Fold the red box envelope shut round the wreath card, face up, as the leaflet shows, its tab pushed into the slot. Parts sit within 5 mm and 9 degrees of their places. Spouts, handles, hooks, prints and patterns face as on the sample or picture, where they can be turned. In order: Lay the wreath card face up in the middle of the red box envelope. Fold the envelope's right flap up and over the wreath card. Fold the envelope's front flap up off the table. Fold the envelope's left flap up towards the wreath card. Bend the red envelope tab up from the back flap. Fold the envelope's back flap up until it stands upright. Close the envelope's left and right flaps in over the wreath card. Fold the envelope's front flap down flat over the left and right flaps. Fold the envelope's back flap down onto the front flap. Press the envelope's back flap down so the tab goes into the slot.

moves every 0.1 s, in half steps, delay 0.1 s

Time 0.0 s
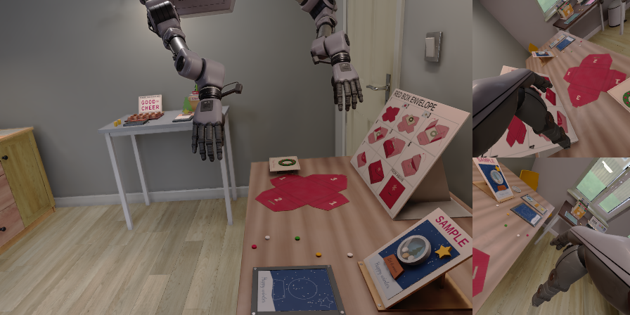C519 R481563459500600500491500400096t515488623i526605624m505606625r484606622l460602603e442470541 L584554522500600500508500600096t515512623i526395624m505394625r484394622l460398603e597470619

hold
Lm500502500
Lm500519499r501511501l500502501
Lm500544485r504542494l505524507
Lm500556462r505563467l511553495
Li500501500m500542456r504552447l512561467
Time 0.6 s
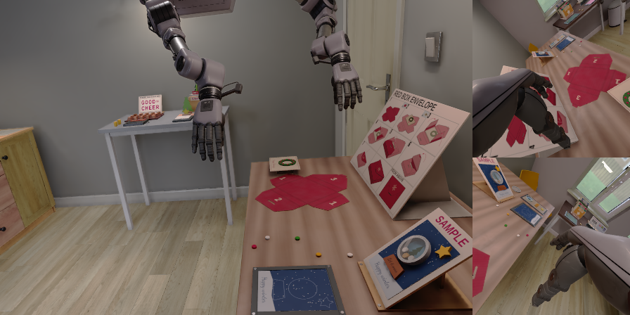C519 R481563459500600500491500400096t515488623i526605624m505606625r484606622l460602603e442470541 L584554522500600500508500600081t515512623i526395624m505438610r488436615l466424610e597470619

Lm500519468r501524456l507540453
Lr500505478l502512465
Li500499500m500502493r500501493l499499484
Lm500500495r500500495l500499494
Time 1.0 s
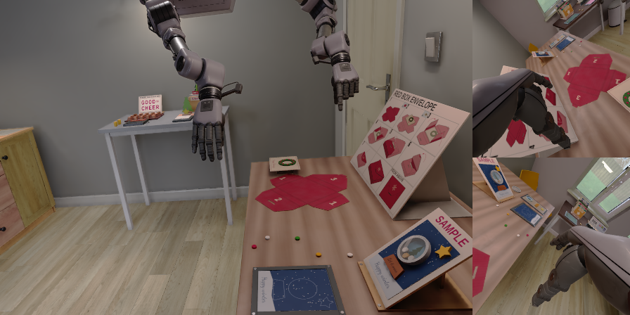C519 R481563459500600500491500400096t515488623i526605624m505606625r484606622l460602603e442470541 L584554522500600500508500600071t515512623i526395624m505457578r489461570l473463564e597470619

Rt507504501i500503499m500501500 Ll500500496
Rt537527501i501509496m500509499r500504499
Rt558557487i503525486m500522495r499514495l499505497
Rt551582467i504532477m500539482r497528485l498510493
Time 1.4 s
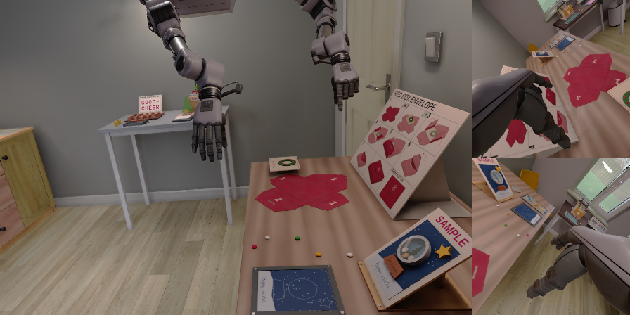C519 R481563459500600500491500400095t537501625i526610623m505612625r484608621l460602603e442470541 L584554522500600500508500600072t515512623i526395625m505456574r489460567l473463560e597470619

Rt512589453i504530475m500536479r497531480l496517486
Rt487563463i502516485l496517484
Ri501505495m500508493r499509492l498508493
Rt487510496i500502498m500499501r500503497l499502497
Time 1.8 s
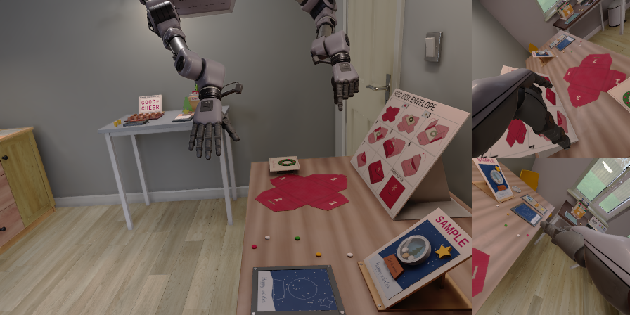C519 R481563459500600500491500400035t567596578i530640601m505651604r480641602l456620588e442470541 L584554522500600500508500600072t515512623i526395625m505456574r489460566l473463560e597470619

Rt495497506i499493507m500468519r501489509l500499501
Rt490490513i498482514m500414514r505446521l505476515
Rt483483516i497476517m500394471r509404496l514433510
Rt476483513i498484511m500423444r507411454l517418476
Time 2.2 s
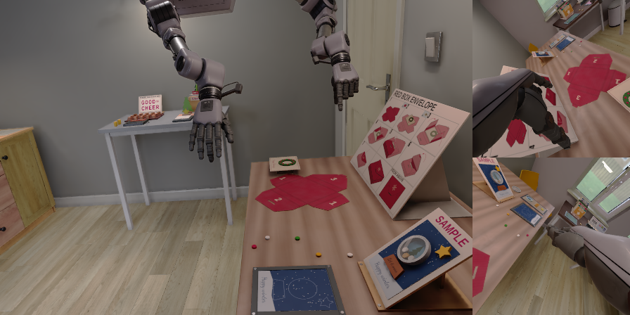C519 R481563459500600500491500400001t555594586i529629611m505592625r484609619l459607598e442470541 L584554522500600500508500600072t515512623i526395625m505456574r489460566l473463560e597470619

Rt482486508i499490505m500471450r503449441l511443452
Rt491494502i499491504l503480457
Rt497496501i499493503m500500493
Rt498499500m500501495r500501494l500500495 Li500501500
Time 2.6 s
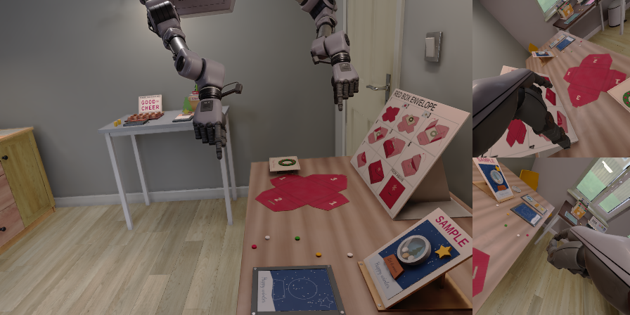C519 R481563459500600500491500400000t535579595i527612620m505539569r489537563l473536558e442470541 L584554522500600500508500600072t515512623i526395625m505456574r489460566l473463560e597470619

Rl500500498 L503496487499498498500t500497501i500504501
L509488470499498496500t500493501i499507501
Rt500500499 L514476445499496496500t500490501i499509501
Rt500500499 L519466425498494494500t500489500i499510500
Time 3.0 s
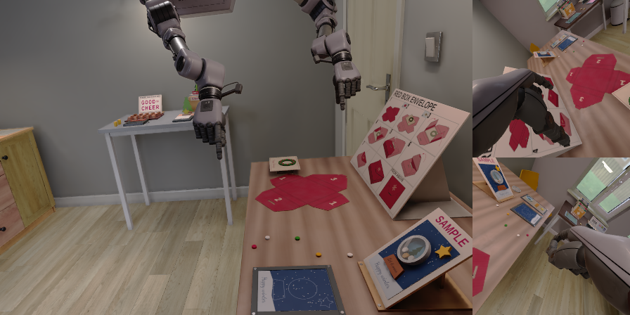C519 R481563459500600500491500400000t533578596i526610621m505540564r489538559l473536555e442470541 L586552518502600500507500600064t515507624i525401626m505456574r489460566l473463560e596471618

L517458414498494494500t500490498i499510497
L516452412499494496500t500489493i499510492
L512446413t500489489i499510489
L506440415t500489486i499510487
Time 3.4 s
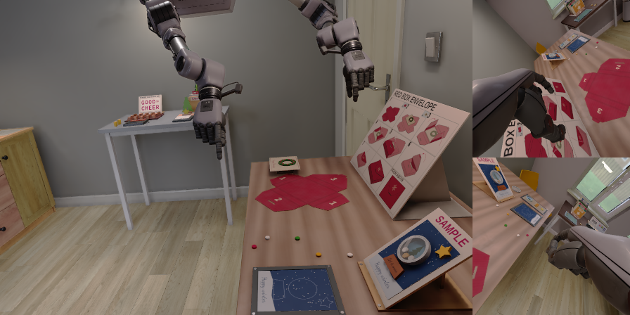C519 R481563459500600500491500400000t533578595i526610621m505540564r489538559l473536555e442470541 L590543500505600499503501600042t515493621i524415621m505456574r489460566l473463560e594478607

L498434419500500500500t500490490i499510491
L494432425501500502500t500490494i499510495
L490430431503504503500t500498500i500501500
L487426433501506504500t501490498i500509497m500500498r500500498l500500498
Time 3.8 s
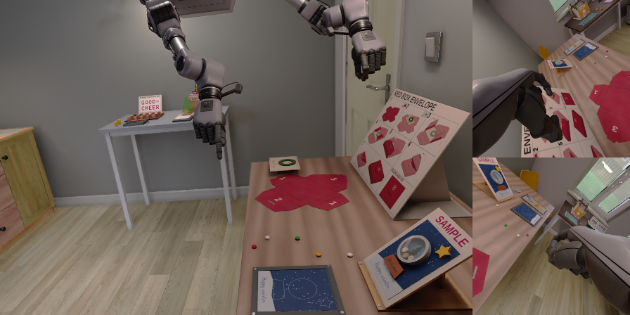C519 R481563459500600500491500400000t533578595i526610621m505540564r489538559l473536555e442470541 L589527481503600500504500600023t515480608i523428610m505456574r489460566l473463560e589483587

L488434448501506504500t500497500i500502500m500501500r500500499l500499500
L487446462501506504500t500496498i499505498m500500499
L490466478500504503500t500491497i499509497m500500498r500499498l500500498
L495486491t500501501i500499501m500500501r500500501l500501500
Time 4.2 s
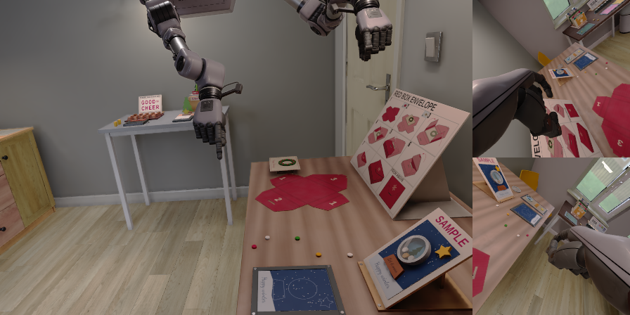C519 R481563459500600500491500400000t533578595i526610621m505540564r489538559l473536555e442470541 L586516473500600500508500600016t516476608i523432609m505457573r489460565l473462559e586483578

Lt500499500i500502500m500500501r500500501
Lt500505502i501494503m500500502l500500502
Li500497501
hold
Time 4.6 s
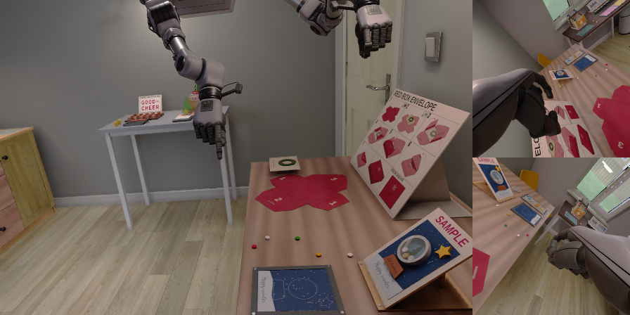C519 R481563459500600500491500400000t533578595i526610621m505540564r489538559l473536555e442470541 L586515473500600500508500600016t516475608i523432610m505457574r489460566l473463560e586483576

R497502497497502497500
R494502492495506494500
R490504488492512491500
R486506483489516486500
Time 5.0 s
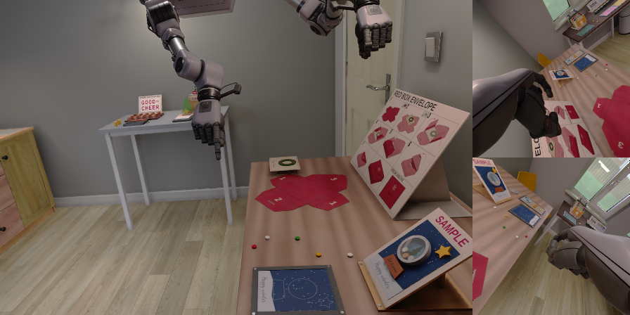C519 R480563458503600497488498401000t533578595i526610621m505540564r489538559l473536555e442470540 L586515473500600500508500600017t516476609i523431610m505456574r489460566l473462560e586483576

R481508480485518481500e486524511
R476506473481522477500e483522511
R473506473479524471500e481528515
R467508475478526466500
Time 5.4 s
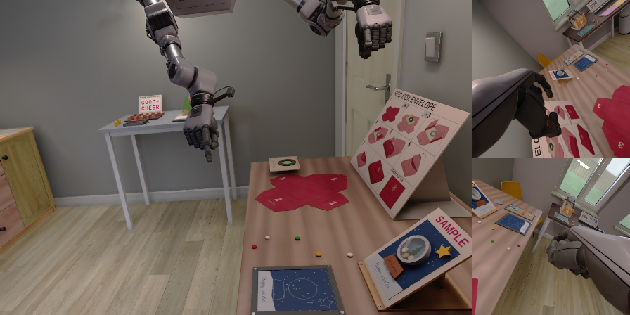C519 R477565452517597485473490404000t533578595i526610621m505540564r489538559l473536555e439475543 L586515472500600500508500600017t516476609i523431610m505456574r489460566l473462560e586483576

R460504476475528463500 L500500500
R455502477472528459500
R453500484472526456500
R449494488471522451500
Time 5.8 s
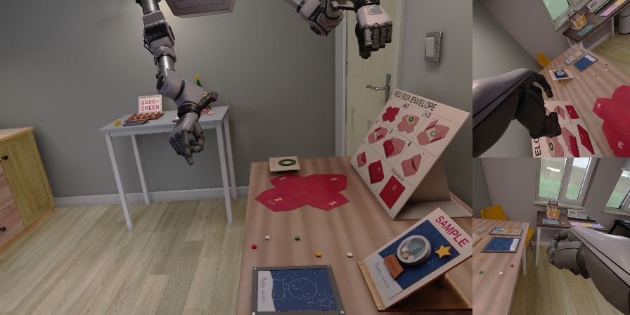C519 R469565447538585462451484414000t533578595i526610621m505540564r489538559l473536555e434483548 L586515473500600500508500600017t516476609i523431610m505456574r489460566l473462560e586483576

R442490495470520447500
R433484503469516446500
R428474510467510444500
R419460517467500447500
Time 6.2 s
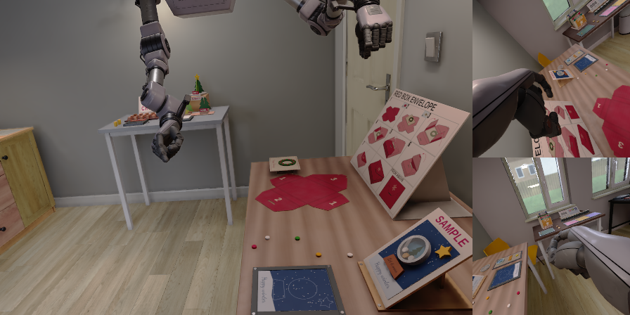C519 R457561445559555441435489425000t533578595i526610621m505540564r489538559l473536555e427492556 L586515473500600500508500600017t516476609i523431610m505456574r489460566l473462560e586483576

R406438524464490452500e442542562
R389404528459476466500
R387384538459464487500
R392362536457456514500
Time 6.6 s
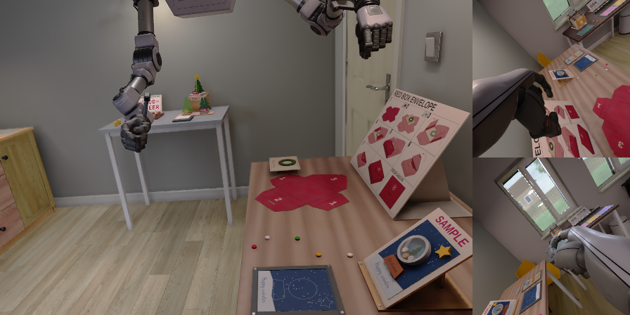C519 R437544450578519440441487420000t533578595i526610621m505540564r489538559l473536555e414502568 L586515473500600500508500600017t516476609i523431610m505456574r489460566l473462560e586483576

R408356539457454535500
R424364546459456548500
R437372559463456556500
R449390567470456561500
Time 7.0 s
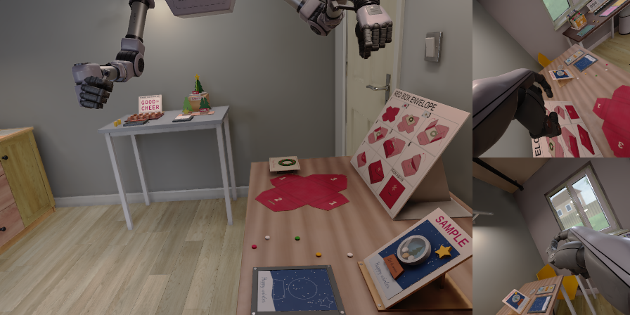C519 R418516460588527461478452415000t533578595i526610621m505540564r489538559l473536555e394503577 L586515473500600500508500600017t516476609i523431610m505456574r489460566l473462560e586483576

R457406574475458564500
R464424576481462562500
R466438579486466563500
R468452578491470562500
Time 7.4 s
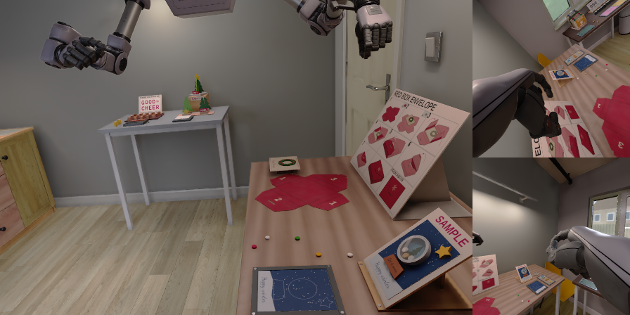C519 R409499477576562479528440425000t533578595i526610621m505540564r489538559l473536555e376498583 L586515473500600500508500600017t516476609i523431610m505456574r489460566l473462560e586483576

R470460574494472559500
R470466568496476555500
R471470562496480549500
R473474555498484545500
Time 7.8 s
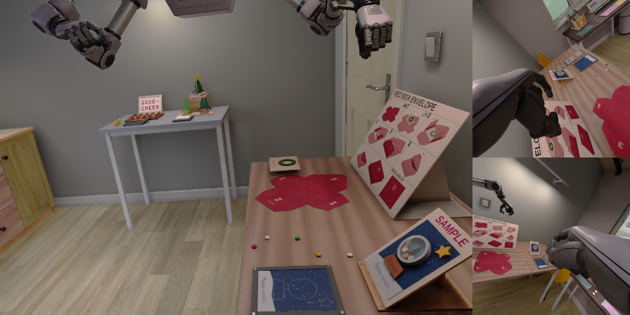C519 R401492493547588488563457436000t533578595i526610621m505540564r489538559l473536555e363492588 L586515472500600500508500600017t516476609i523431610m505456574r489460566l473462560e586483576

R477478547499488540500
R480482539499490534500
R482488532499492527500
R488490523500494518500
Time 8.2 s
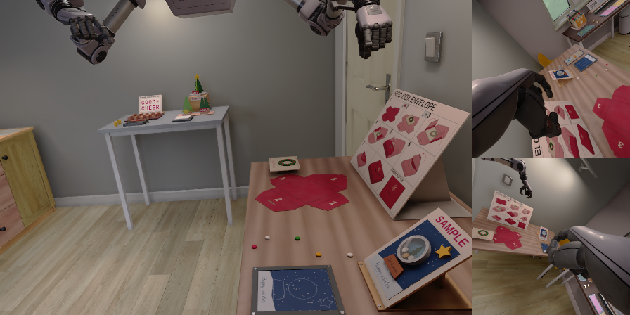C519 R395488504520597489579478442000t533578595i526610621m505540564r489538559l473536555e354485591 L586515472500600500508500600017t516476609i523431610m505456574r489460566l473462560e586483576

R491494515502496512500
R495496507
R498498501501500502500
R500500500
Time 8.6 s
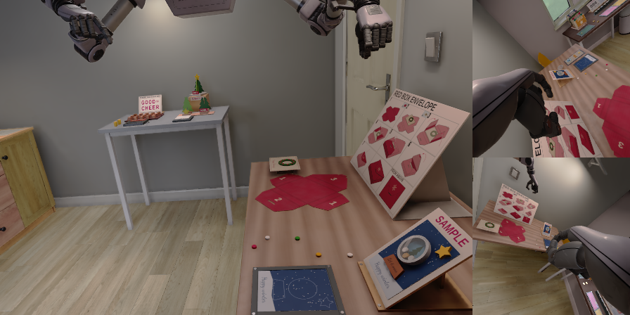C519 R393487506515598490581482443000t533578595i526610621m505540564r489538559l473536555e353483592 L586515473500600500508500600017t516476609i523431610m505456574r489460566l473462560e586483576

hold
hold
B501499501
B502495505
B504490510
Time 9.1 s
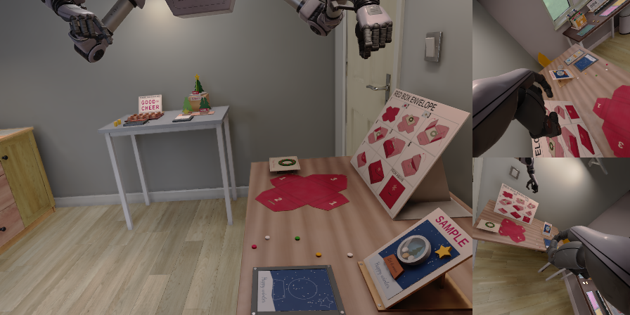C519 R393487505514598490581483444000t533578595i526610621m505540564r489538559l473536555e353484591 L586515473500600500508500600017t516476609i523431610m505456574r489460566l473462560e586483576

B507484516
B510479521
B512474527
B514469531
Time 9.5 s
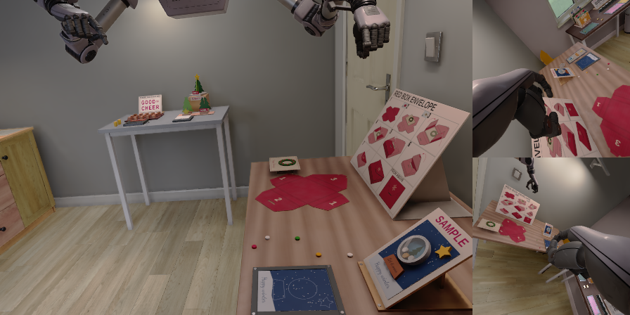C519 R391487497515599491584483449000t533578595i526610621m505540564r489538559l473536555e345484580 L586515477500600500502500600017t516476609i523431610m505456574r489460566l473462560e579483581

B517464537
B520460542
B522456546
B524451550
